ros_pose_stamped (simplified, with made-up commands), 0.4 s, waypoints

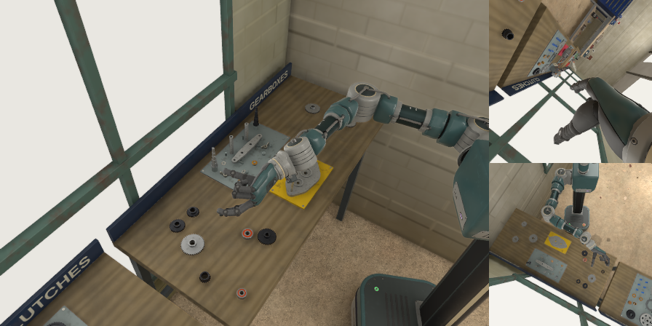R 747 142 311, 99 7 -11, -9 97 -21, 96, tips 15 -12 123, 23 106 124, 6 106 125, -10 40 66, -21 39 60. Base. Camera 592 754 1091, 11 -67 -73, -99 -17 0
pose: {position: {x: 0.7466, y: 0.1423, z: 0.3107}, orientation: {x: -0.107, y: 0.737, z: -0.048, w: 0.665}}
gripper: {position: 0.0960}
thumb: {thumb_x: 0.0151, thumb_y: -0.0123, thumb_z: 0.1230}
index: {index_x: 0.0232, index_y: 0.1056, index_z: 0.1243}
middle: {middle_x: 0.0061, middle_y: 0.1063, middle_z: 0.1253}
ring: {ring_x: -0.0101, ring_y: 0.0401, ring_z: 0.0661}
little: {little_x: -0.0211, little_y: 0.0387, little_z: 0.0600}
base: {forward: 0.0000, left: 0.0000, turn_left: 0.000}

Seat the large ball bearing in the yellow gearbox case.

pose: {position: {x: 0.7504, y: 0.0898, z: 0.2389}, orientation: {x: 0.151, y: 0.915, z: -0.022, w: 0.373}}
thumb: {thumb_x: 0.0149, thumb_y: -0.0120, thumb_z: 0.1231}
index: {index_x: 0.0226, index_y: 0.1056, index_z: 0.1243}
middle: {middle_x: 0.0054, middle_y: 0.1063, middle_z: 0.1253}
ring: {ring_x: -0.0103, ring_y: 0.0398, ring_z: 0.0666}
little: {little_x: -0.0214, little_y: 0.0389, little_z: 0.0607}
